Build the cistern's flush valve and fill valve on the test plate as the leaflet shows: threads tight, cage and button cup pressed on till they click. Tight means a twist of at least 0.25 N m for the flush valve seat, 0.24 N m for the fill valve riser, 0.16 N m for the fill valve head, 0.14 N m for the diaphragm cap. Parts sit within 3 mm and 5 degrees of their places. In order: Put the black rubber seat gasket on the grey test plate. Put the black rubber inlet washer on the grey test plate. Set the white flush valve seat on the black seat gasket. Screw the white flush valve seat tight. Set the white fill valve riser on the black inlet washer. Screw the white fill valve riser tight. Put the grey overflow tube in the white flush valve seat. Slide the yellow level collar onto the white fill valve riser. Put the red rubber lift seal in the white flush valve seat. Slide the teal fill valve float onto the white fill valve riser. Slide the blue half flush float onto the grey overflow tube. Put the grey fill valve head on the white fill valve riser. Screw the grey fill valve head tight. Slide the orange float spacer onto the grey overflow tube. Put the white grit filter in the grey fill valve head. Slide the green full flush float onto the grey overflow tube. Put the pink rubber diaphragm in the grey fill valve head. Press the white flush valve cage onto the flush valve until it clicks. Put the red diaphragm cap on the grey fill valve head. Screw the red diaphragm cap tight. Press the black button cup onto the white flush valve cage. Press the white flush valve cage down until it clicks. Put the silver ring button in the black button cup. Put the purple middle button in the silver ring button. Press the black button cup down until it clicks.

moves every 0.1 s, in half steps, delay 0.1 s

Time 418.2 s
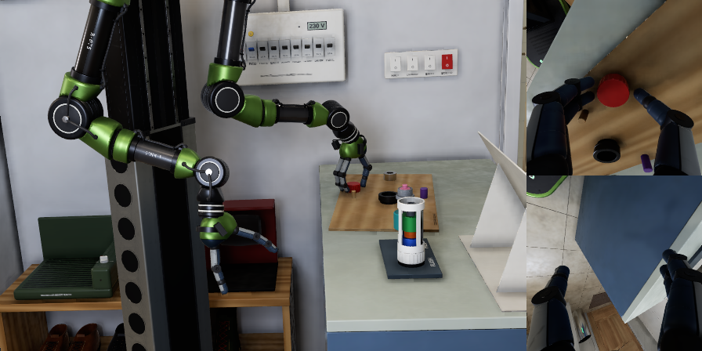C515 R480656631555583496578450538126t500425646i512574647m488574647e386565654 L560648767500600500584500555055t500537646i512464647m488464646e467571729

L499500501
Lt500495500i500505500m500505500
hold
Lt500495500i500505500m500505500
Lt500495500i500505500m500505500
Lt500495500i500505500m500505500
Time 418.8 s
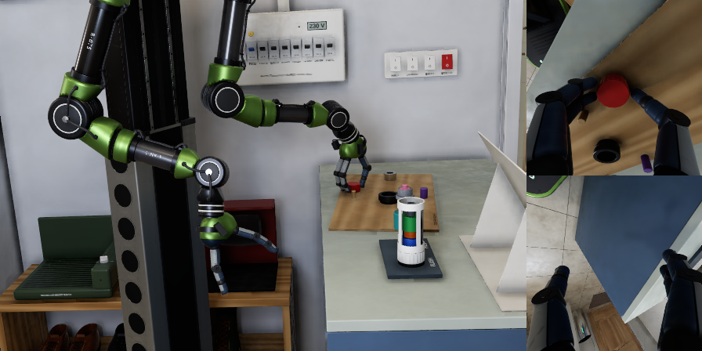C515 R480656631555583496578450538126t500425646i512574647m488574647e386565654 L560648767500600500584500555045t500531646i512469647m488469647e467571729

Lt500495500i500505500m500505500
Lt500495500i500505500m500505500
Lt500499500i500501500m500505500
Lt500497499i500502499m500501499
Lt500493498i500505499m500504499
Lt500489497i500508498m500506498
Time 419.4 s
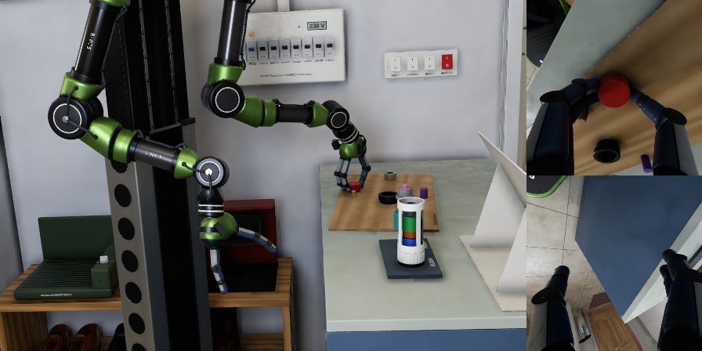C515 R480656631555583496578450538126t500425646i512574647m488574647e386565654 L560648767500600500584500555037t500528646i512473647m488474647e467571729

L500500500t500488497i500509498m500508498
L500492500i500510498m500509498
L500476500
L501456493
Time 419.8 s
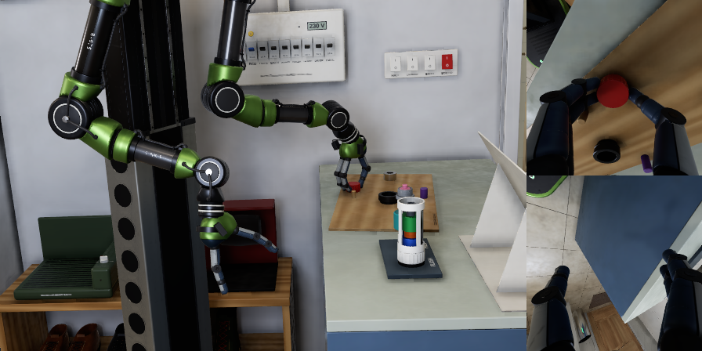C515 R480656631555583496578450538126t500425646i512574647m488574647e386565654 L560648767500600500584500555035t500526645i512473647m488474646e467571729

L506436483
L515424462500498500500
L525418435500494500500
L536420412500492500500
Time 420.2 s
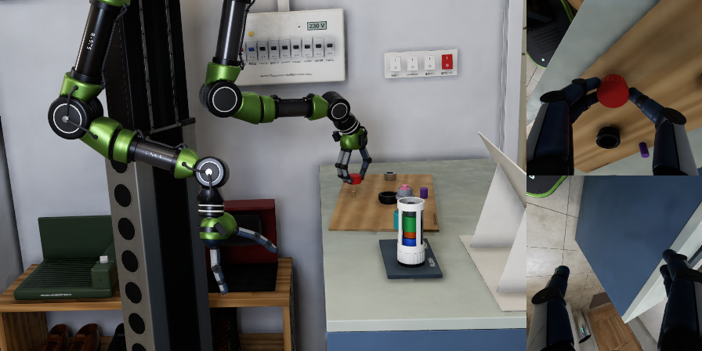C515 R480656631555583496578450538126t500425646i512574647m488574647e386565654 L562637762500600500583500555035t500526645i512473647m488474646e465570731

L543426394500490500500
L548432387499490499500
L549436382499490499500
L549438380497488500500
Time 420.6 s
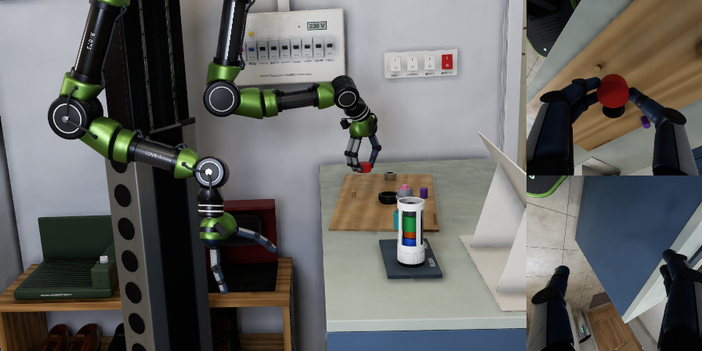C515 R480656631555583496578450538126t500425646i512574647m488574647e386565654 L568627747500600500581500559035t500526645i512473647m488474646e469571738

L550440378499488501500
L549442377499486501500
L549442377499486501500
L548442375499486501500
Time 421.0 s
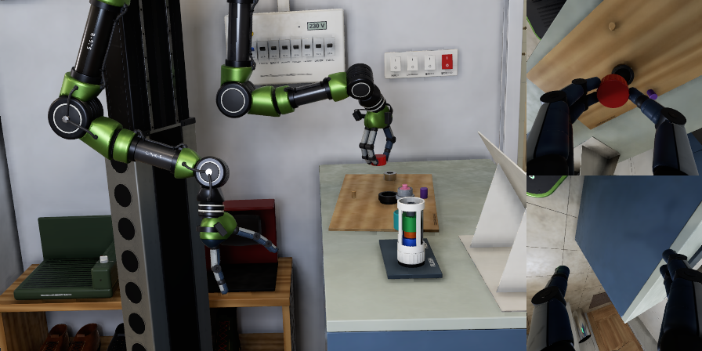C515 R480656631555583496578450538126t500425646i512574647m488574647e386565654 L576618728500600500576500564035t500526645i512473647m488474646e482574740

L549442377500486500500
L548444375500486500500
L548444375500488500500
L548444375499488501500
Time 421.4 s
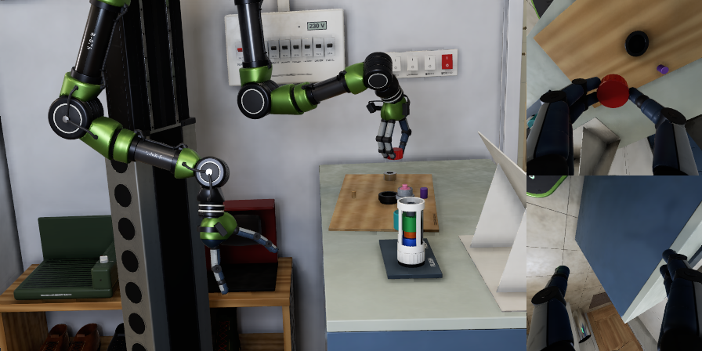C515 R480656631555583496578450538126t500425646i512574647m488574647e386565654 L584609709500600501571499570035t500526645i512473647m488474646e498573733

L548444378499486501500
L548442378497486500500
L546442377499486499500
L546442377499488499500
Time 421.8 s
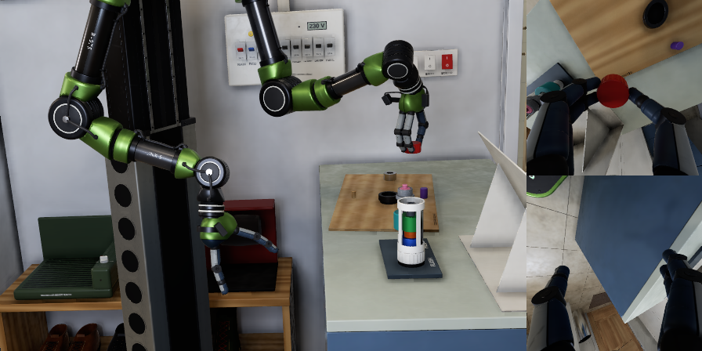C515 R480656631555583496578450538126t500425646i512574647m488574647e386565654 L592600690500600500566500575035t500526645i512473647m488474646e513569721

L546444377500488500500
L548442378499488501500
L548442378499488501500
L548442378499490499500
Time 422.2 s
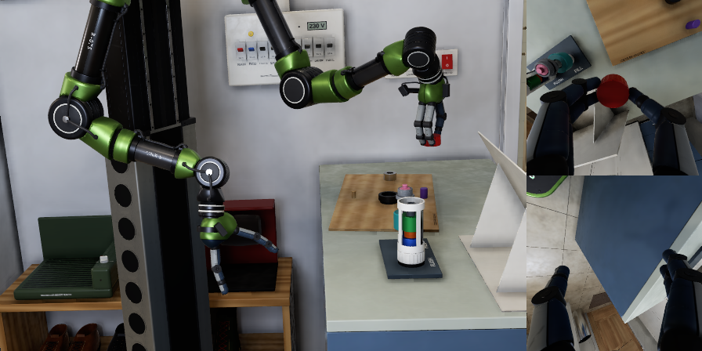C515 R480656631555583496578450538126t500425646i512574647m488574647e386565654 L601591668500600500560500580035t500526645i512473647m488474646e527560706

L548444378499490499500
L545444381499490499500
L541446388
L535454402500494500500
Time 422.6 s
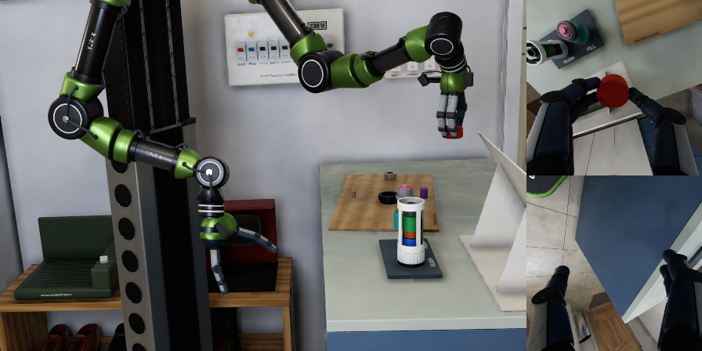C515 R480656631555583496578450538126t500425646i512574647m488574647e386565654 L608583648500600500556500583035t500526645i512473647m488474646e537547692

L528464424
L517476449
L508486475
L503492492
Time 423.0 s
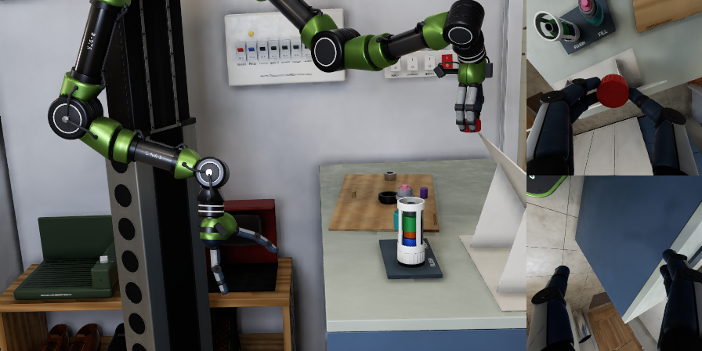C515 R480656631555583496578450538126t500425646i512574647m488574647e386565654 L612578639500600501555500584035t500526645i512473647m488474646e542537684

hold
L499498501497500500500
hold
hold
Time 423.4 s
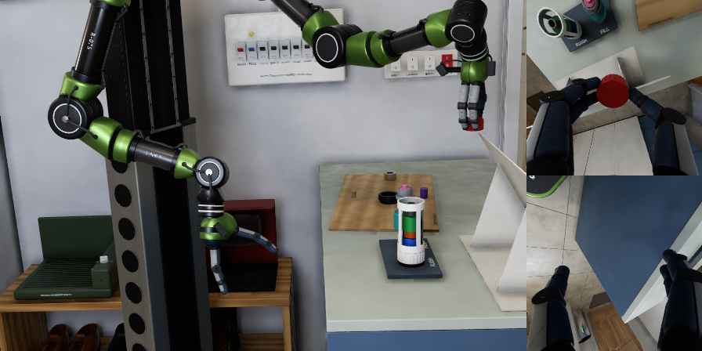C515 R480656631555583496578450538126t500425646i512574647m488574647e386565654 L612578638500600500554500584035t500526645i512473647m488474646e542536684

hold
B497498500
B487492500
B473484500
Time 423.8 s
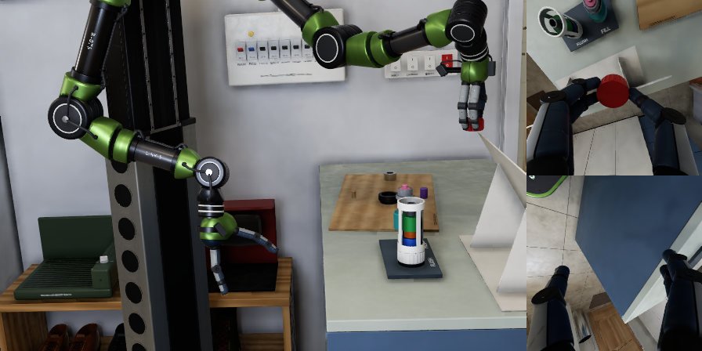C515 R480656631555584496578450537126t500425646i512574647m488574647e383565654 L612578638500600499554501584035t500526645i512473647m488474646e540537684

B462477500
L480486503 B455473500
B454472500
L496496499501500499500 B459475500
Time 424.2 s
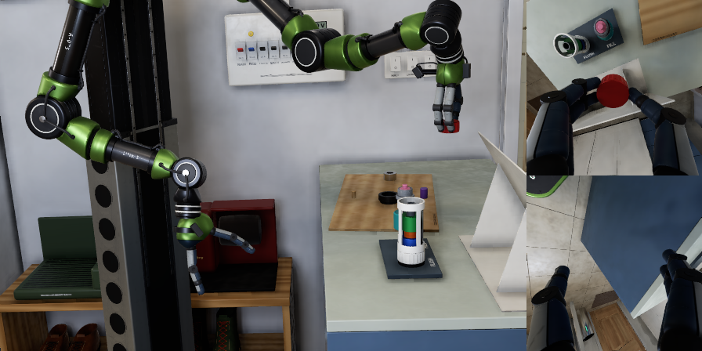C515 R456656633555583496578450538126t500425646i512574647m488574647e362564656 L588577640500600499554501584035t500526645i512473647m488474646e518537686

B470481500
B484490500
hold
hold
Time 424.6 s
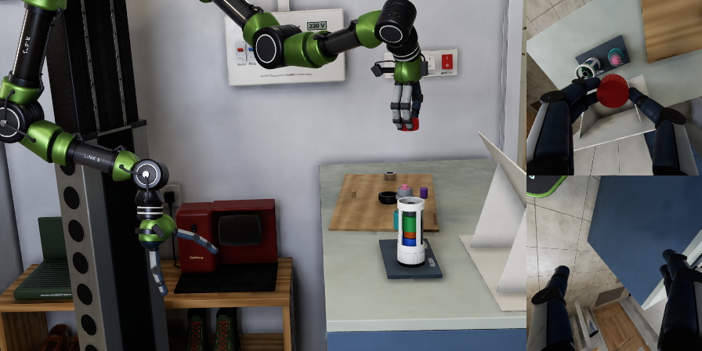C515 R445656634556583496578450538126t500425646i512574647m488574647e353565656 L576577640501600500554500584035t500526645i512473647m488474646e509536686

hold
hold
hold
hold
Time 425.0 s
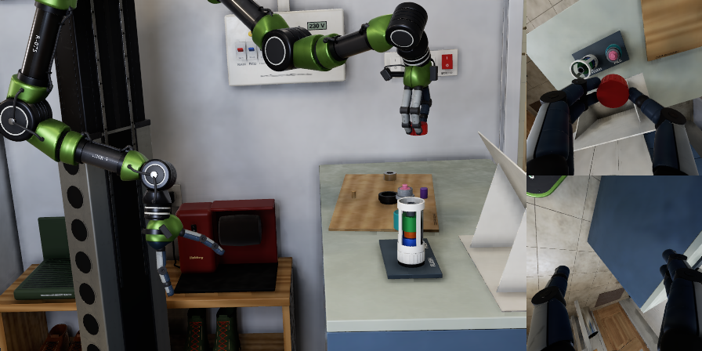C515 R448656634555584496578451537126t500425646i512574647m488574647e353565656 L581578640500600500554500584035t500526645i512473647m488474646e509537686

hold
L501502501
hold
hold
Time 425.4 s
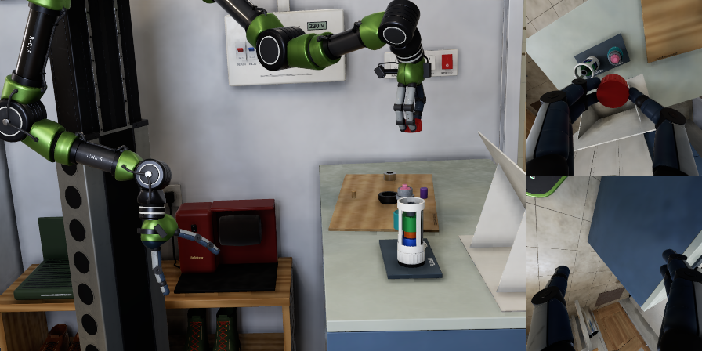C515 R447656634555583496578450538126t500425646i512574647m488574647e353565657 L578578640500600500554500584035t500526645i512473647m488474646e509536686

hold
hold
hold
hold
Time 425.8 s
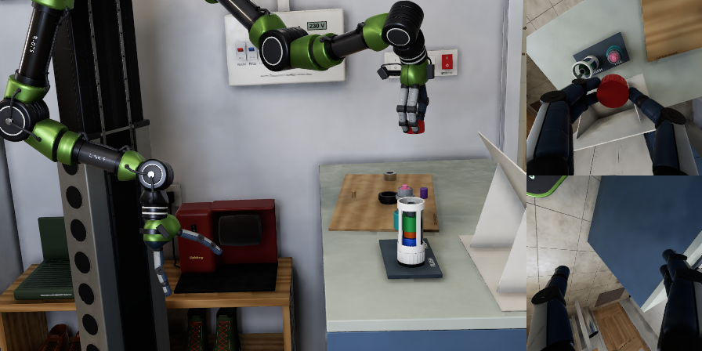C515 R447656634555583496578450538126t500425646i512574647m488574647e353565657 L579578640500600500554500584035t500526645i512473647m488474646e509536686

hold
hold
hold
hold
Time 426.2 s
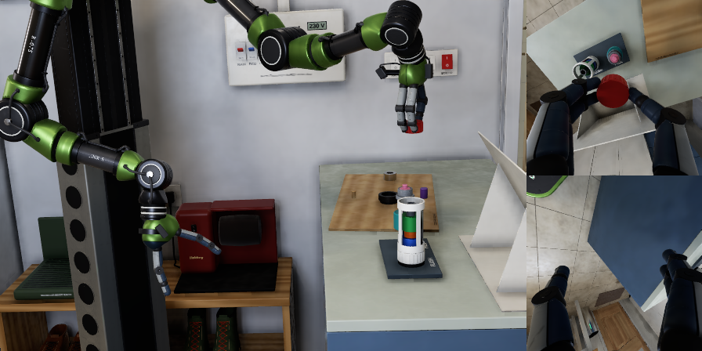C515 R447656634555583496578450538126t500425646i512574647m488574647e353565657 L579578640500600500554500584035t500526645i512473647m488474646e509536686

hold
L496512504
L493528504
L490548507
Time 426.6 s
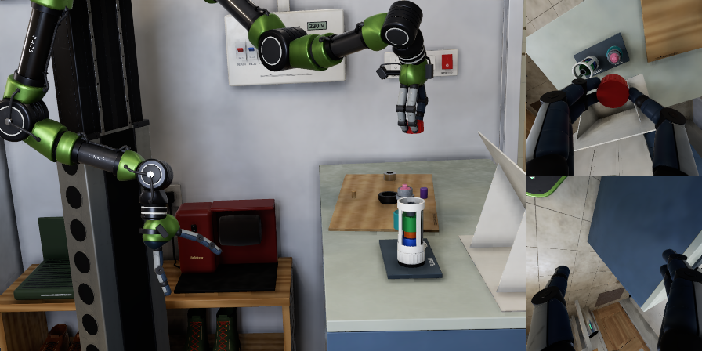C515 R447656634555583496578450538126t500425646i512574647m488574647e353565657 L579579640500600500554500584035t500526645i512473647m488474646e509537686

L490558507
L489564509
L489566509
L487568510
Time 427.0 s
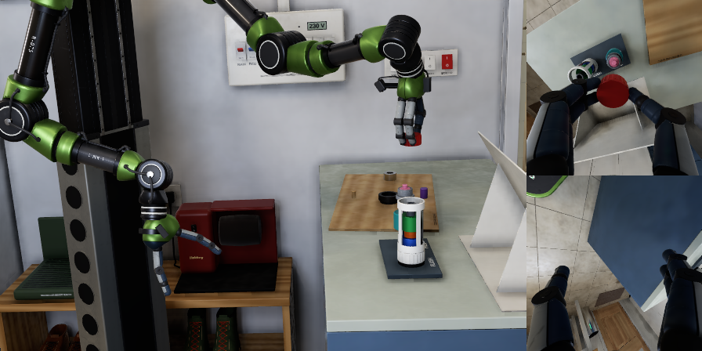C515 R447656634555583496578450538126t500425646i512574647m488574647e353565657 L578588641500600500554500584035t500526645i512473647m488474646e507540688

L489568509
L489568509
L489568509
L489566509
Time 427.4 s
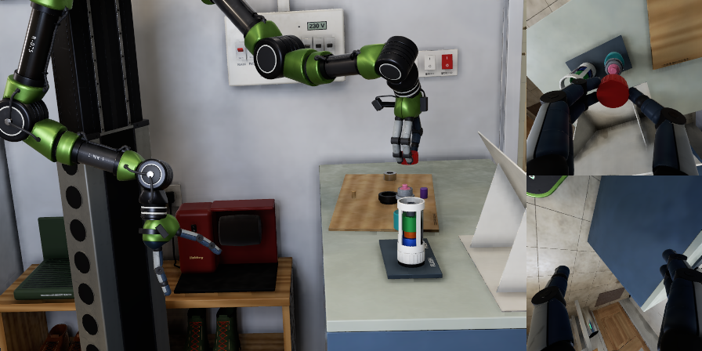C515 R447656634555583496578450538126t500425646i512574647m488574647e353565657 L576600642500600500554500584035t500526645i512473647m488474646e506542689

L490560507
L493550504
L494540503
L497532503
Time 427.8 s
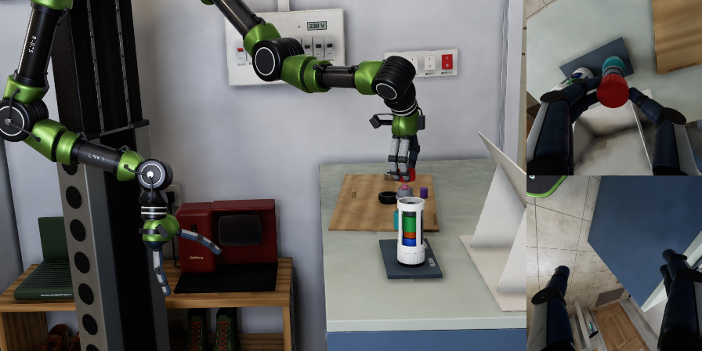C515 R447656634555583496578450538126t500425646i512574647m488574647e353565657 L575608643500600500554500584035t500526645i512473647m488474646e505543690

L499528501
hold
hold
L499502501
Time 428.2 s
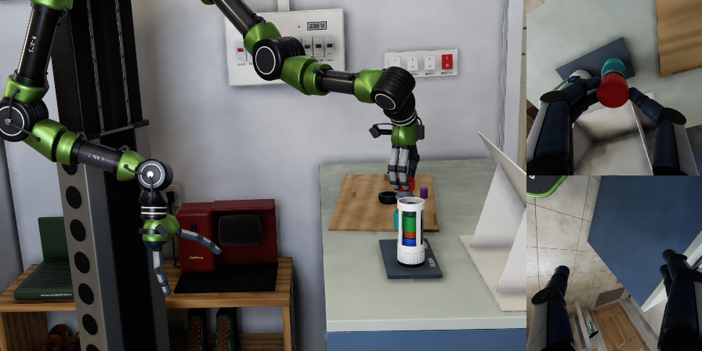C515 R447656634555583496578450538126t500425646i512574647m488574647e353565657 L575613643500600500554500584035t500526645i512473647m488474646e506542689

hold
hold
L499502501500524500500t500489497i500512497m500510498
L499502501500548500500t500488497
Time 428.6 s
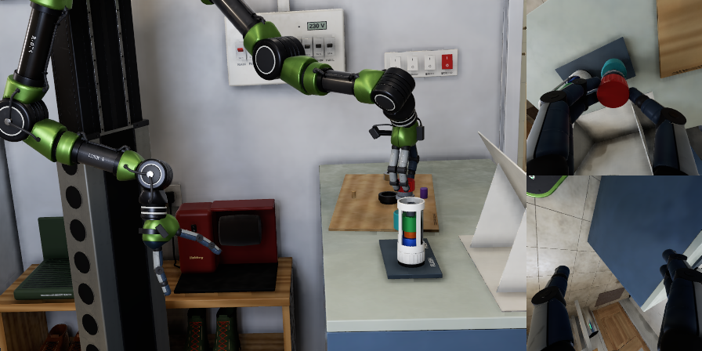C515 R447656634555583496578450538126t500425646i512574647m488574647e353565657 L575613643500600500555500584035t500526645i512473647m488474646e505542689

L499502501500580500500
L500502503500604500500
L500502503500620497500
L500502503500626497500
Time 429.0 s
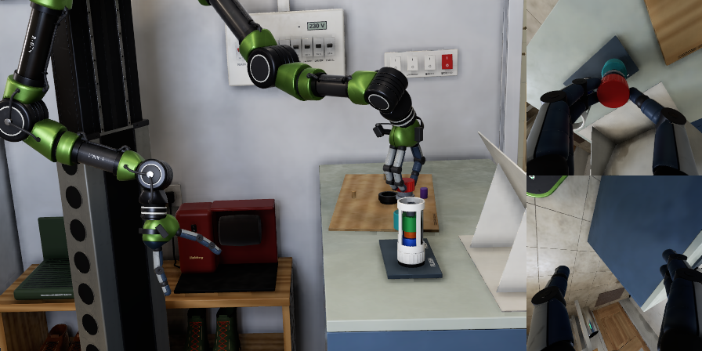C515 R447656634555583496578450538126t500425646i512574647m488574647e353565657 L575613643499600499584501554035t500526645i512474647m488475646e499551696

L500502503500630497500
L501502501500628497500
L501502501499618496500
L501500501499602496500
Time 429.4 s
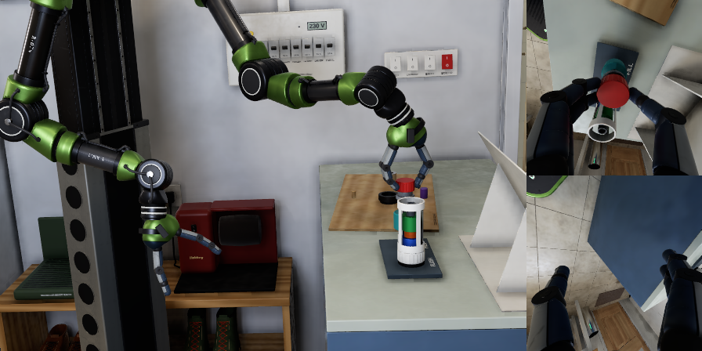C515 R447656634555583496578450538126t500425646i512574647m488574647e353565657 L575613642499600501599501489035t500526645i512474647m488475646e495558704

L501500501497570497500
L503500503497540497500
L503500503499518499500
hold
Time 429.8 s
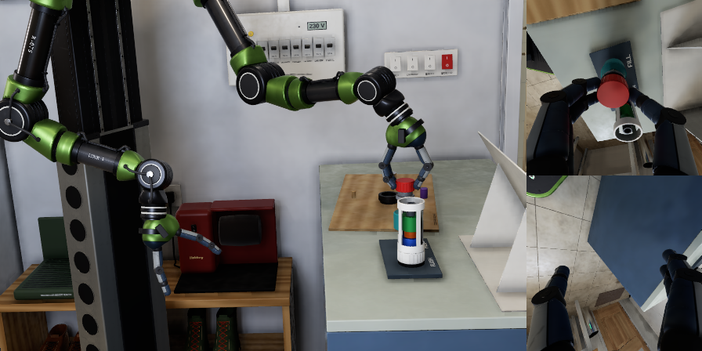C515 R447656634555583496578450538126t500425646i512574647m488574647e353565657 L575613642500600500589500453035t500526645i512474647m488474646e494560707

hold
hold
Lt500491498i500509498m500508498
L503500503500498500500t500497499i500503499m500503499
L503500503500488500500t500501500i500499500m500499500
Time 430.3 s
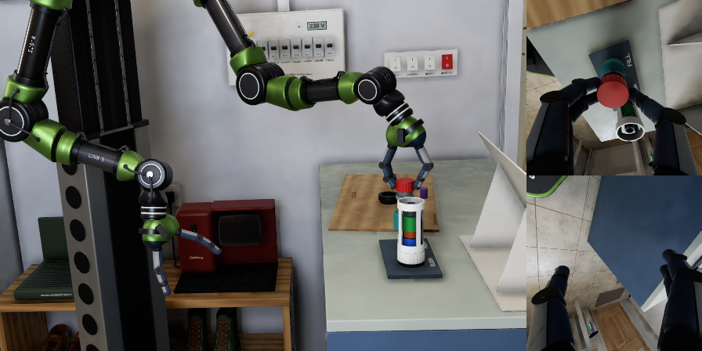C515 R447656634555583496578450538126t500425646i512574647m488574647e353565657 L575613642500600500588500452035t500526645i512473647m488474647e494560707

L501500501500472503500t500502500i500498500m500498500
L500500503501442507500t500504500i500497500m500497500
L500500503503412511500t500505500i500496500m500497500
L500500503503384514500t500505500i500496500m500496500
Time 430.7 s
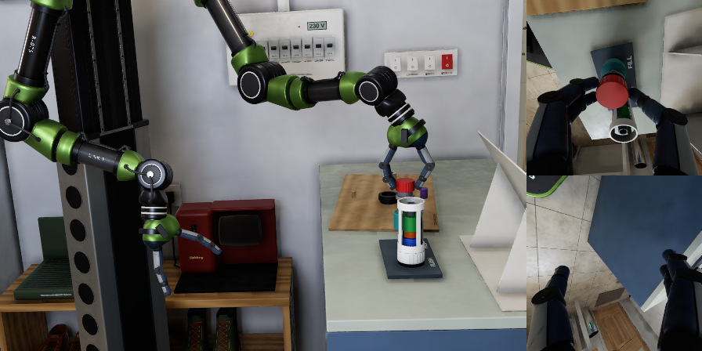C515 R447656634555583496578450538126t500425646i512574647m488574647e353565657 L575613642496600500597504475042t500530645i512470647m488470647e496558705

L500498503500366517500i500498500m500497500
L500496503497354517500t500502500
L500494506494350517500
L501494507492348514500
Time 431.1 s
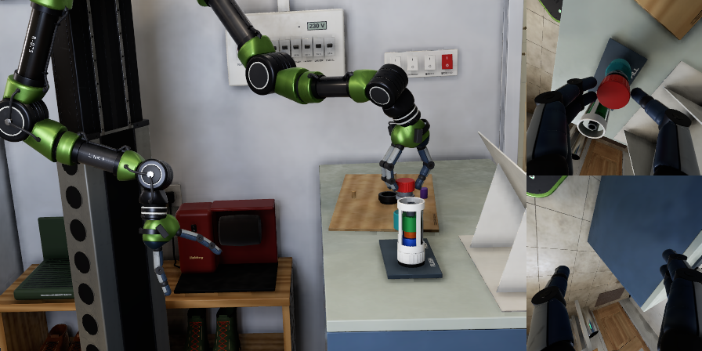C515 R447656634555583496578450538126t500425646i512574647m488574647e353565657 L575613642488599492587514547048t500533645i512468647m488468647e502550697

L500496508490346513500
L499496507490346507500
L496496507493346504500
L494498506497348503500
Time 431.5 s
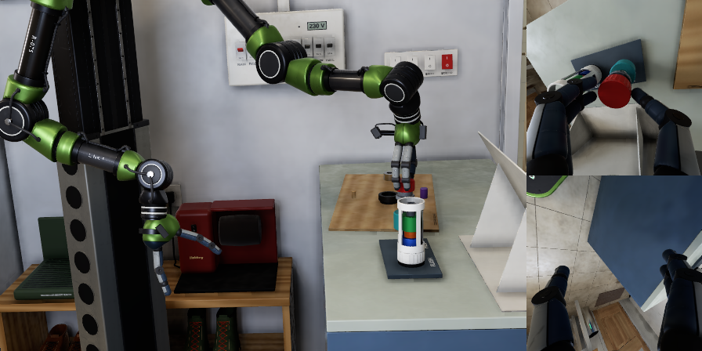C515 R447656634555583496578450538126t500425646i512574647m488574647e353565657 L575613643496597478523522595048t500533645i512468647m488467647e508544695

L494496503499348501500
L494498503500348503500
L494498503501348501500
L494498503501348501500
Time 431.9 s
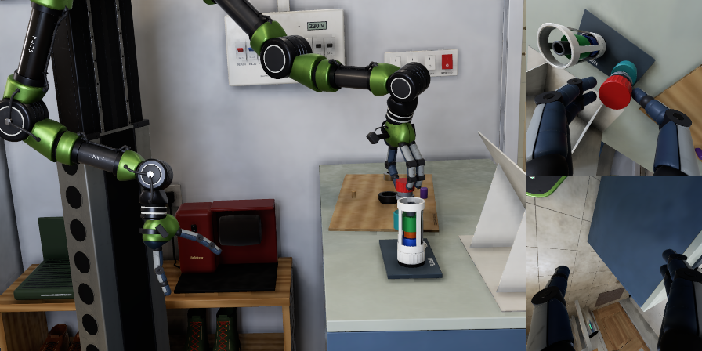C515 R447656634555583496578450538126t500425646i512574647m488574647e353565657 L575613642513597480446524581049t500533645i512468647m488467647e511541694

L493498501500348503500
L494498500500348503500
L494498500500346503500
L496498499500346503500
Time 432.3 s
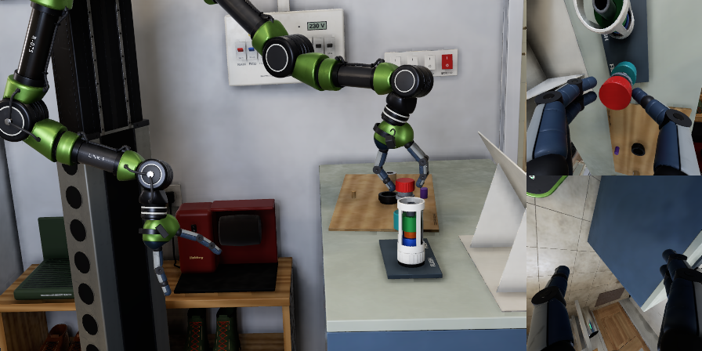C515 R447656634555583496578450538126t500425646i512574647m488574647e353565657 L574613642524597499403524505049t500534645i512468647m488467647e512542695

L496498499500348503500
L499498499499360501500
L497498500499380501500
L497498500499418501500
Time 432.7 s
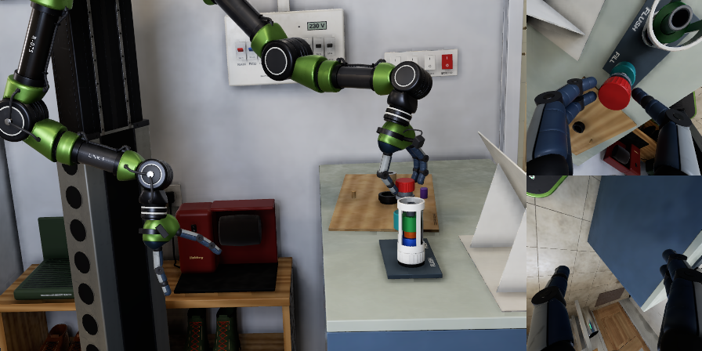C515 R447656634555583496578450538126t500425646i512574647m488574647e353565657 L575613642519597514420523444049t500533645i512468647m488467647e510544697

L496498501499454501500
hold
hold
L499498501
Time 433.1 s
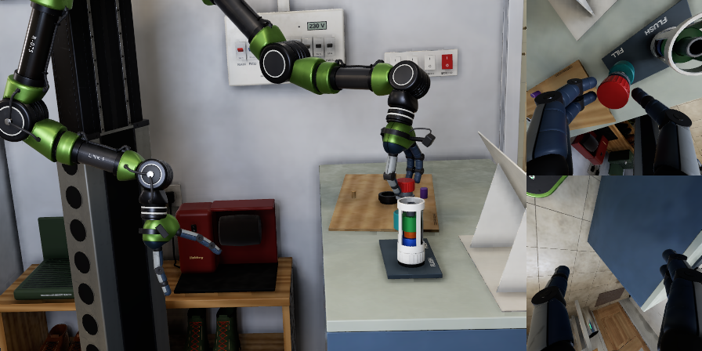C515 R447656634555583496578450538126t500425646i512574647m488574647e353565657 L574613642515597517433522429049t500533645i512468647m488467647e510545698

hold
Lt500496500i500504500m500504500
L499498501499500499500t500495500i500505500m500505500
L499500501499502499500t500495500i500505500m500505500
Lt500495500i500505500m500505500
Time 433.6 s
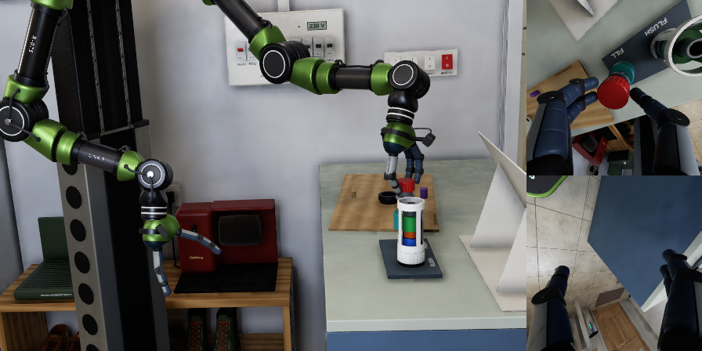C515 R447656634555583496578450538126t500425646i512574647m488574647e353565657 L574613642516597516433522429040t500529645i512472647m488472647e509546698

Lt500501500i500505500m500505500
L499498501500502500500t500501500i500505500m500501500
L499498501500504500500t500497499i500502499m500502499
L497500500500510500500t500490498i500504499m500505499
L497500500500520500500t500485497i500507498m500509498
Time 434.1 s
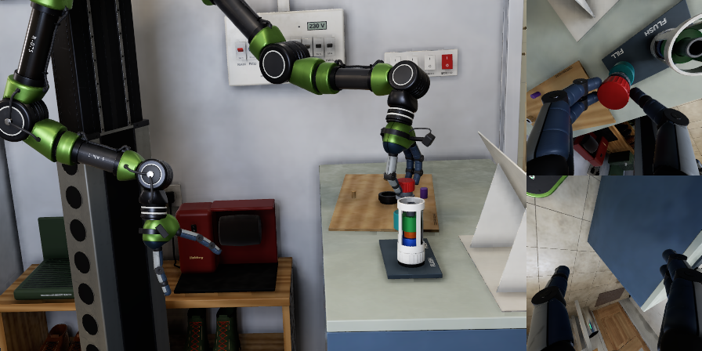C515 R447656634555583496578450538126t500425646i512574647m488574647e353565657 L574613642516597516431522431038t500529645i512474647m488473647e509546698

L497498503500546500500t500485496i500509497m500510497
L499498504499576499500i500510497m500511497
L499498507500608497500
L499498507501630499500
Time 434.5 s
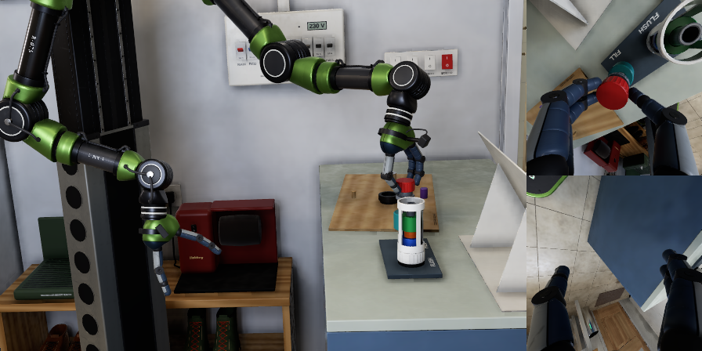C515 R447656634555583496578450538126t500425646i512574647m488574647e353565657 L574613642521597509412523458036t500527645i512475646m488473646e510544698

L499498507501644499500
L501498507503650500500
L501498507501652501500
L504498507503654500500
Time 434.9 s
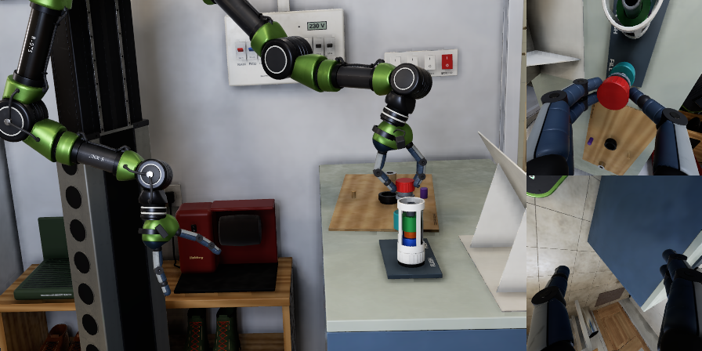C515 R447656634555583496578450538126t500425646i512574647m488574647e353565657 L574613642523597494405524523036t500528645i512475646m488474646e512542695

L504498507501654499500
L506498506501654499500
L507498504501654499500
L508498503501656496500
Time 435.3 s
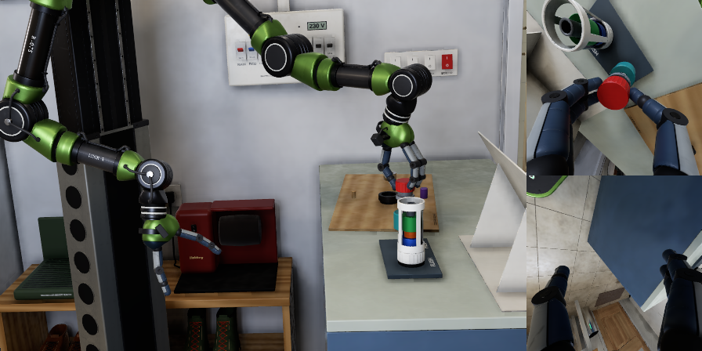C515 R447656634555583496578450538126t500425646i512574647m488574647e353565657 L574613643508597478461523589036t500528645i512476646m488474646e511541694

L507498501501656496500
L508498500501656496500
L507498499500656497500
L508498497500656497500
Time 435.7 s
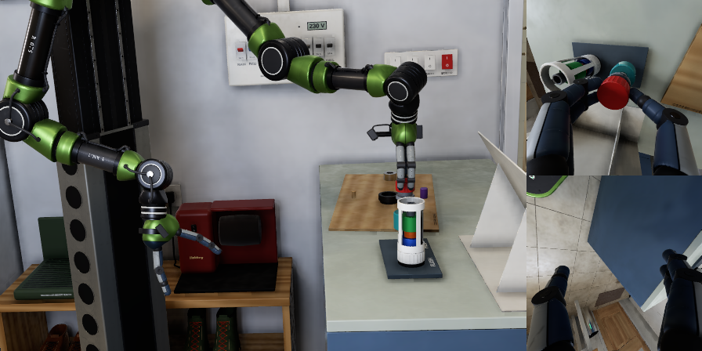C515 R447656634555583496578450538126t500425646i512574647m488574647e353565657 L574613643492597478531523592036t500528645i512475646m488474646e508544695

L507498496499656496500
L506498494499656496500
L504498493499656496500
L503498492499652496500
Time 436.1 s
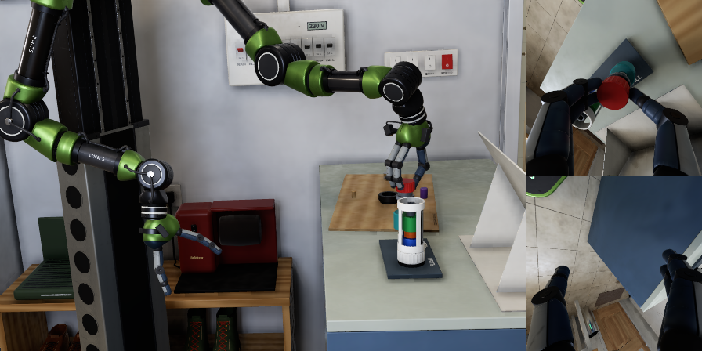C515 R447656634555583496578450538126t500425646i512574647m488574647e353565657 L575613643477597494593524529036t500528645i512475646m488474646e506548697

L501498493497640497500
L501498493497622497500
L500498494497584497500
hold
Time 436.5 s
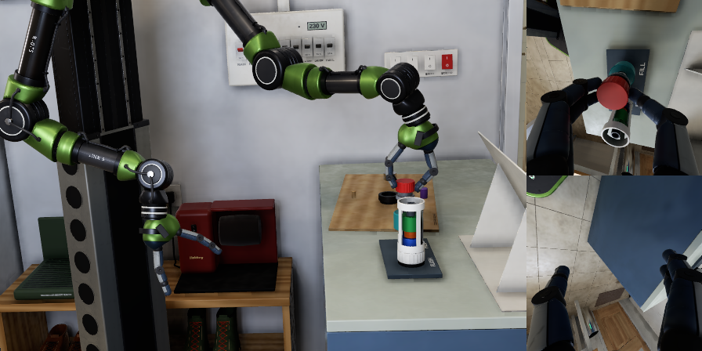C515 R447656634555583496578450538126t500425646i512574647m488574647e353565657 L575613643479597509590523464036t500527645i512474646m488473646e505550699

L500498497496520499500
hold
hold
hold
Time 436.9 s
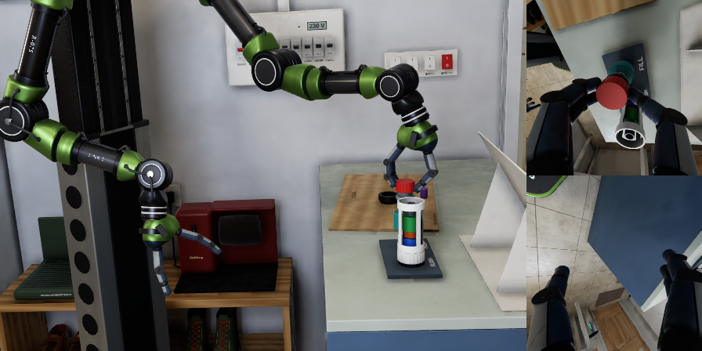C515 R447656634555583496578450538126t500425646i512574647m488574647e353565657 L575613642480598510587522455036t500527645i512474646m488473646e504550700

hold
L499498499500498500500t500491498i500508498m500509498
L499498499500496500500t500497499i500503499m500503499
L499498499500486500500t500501500i500499500m500499500
L499498499500470500500t500502500i500498500m500498500
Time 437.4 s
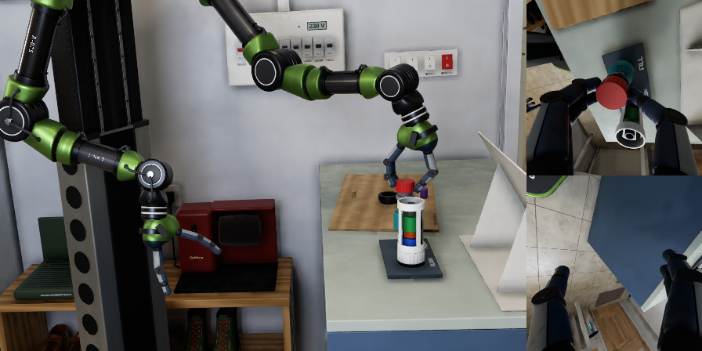C515 R447656634555583496578450538126t500425646i512574647m488574647e353565657 L575613642480598509588522458038t500528645i512473646m488471646e504550700

L499498501500442500500t500503500i500497500m500497500
L497498503500412500500t500504500i500497500m500497500
L499498504500384500500m500498500
L497498506500366500500i500498500
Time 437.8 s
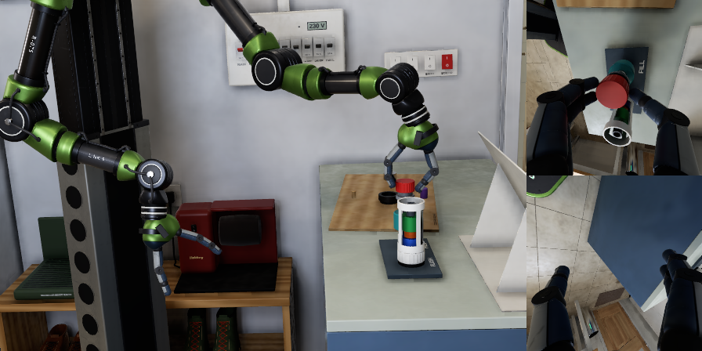C515 R447656634555583496578450537126t500425646i512574647m488574647e353565657 L575613642477597501597523494045t500531645i512470646m488469646e504550699

L499498507500354500500t500502500
L499498507500350500500
L500498506501348499500i500499500
L497498506501348499500
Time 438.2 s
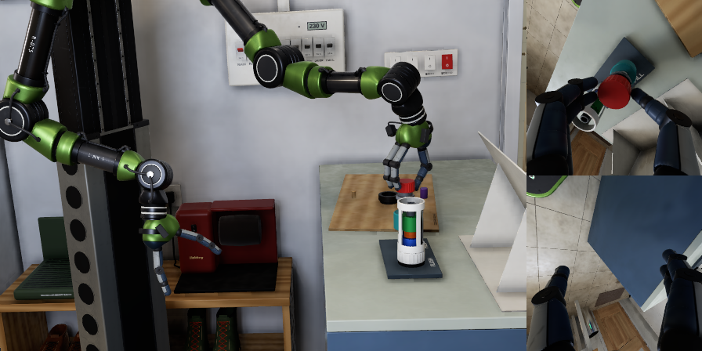C515 R447656634555583496578450538126t500425646i512574647m488574647e353565657 L575613642483597484572524565047t500533645i512469646m488468646e506547697

L497498506503348500500
L496496504501348501500
L496496504501350501500
L496496504501350501500
